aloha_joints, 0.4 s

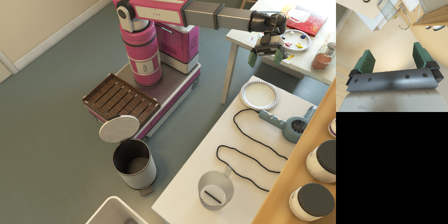R joints -95 102 151 132 -75 -84 -70, 47 847 1043, 95 23 -23, -7 84 54, 94. Camera 775 1019 1792, -37 -38 -85, -62 78 -8
[-1.652, 1.775, 0.151, 0.132, -1.314, -1.469, -1.220, 1.00]

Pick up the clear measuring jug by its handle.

[-1.599, 1.763, 0.164, 0.146, -1.294, -1.524, -0.922, 1.00]
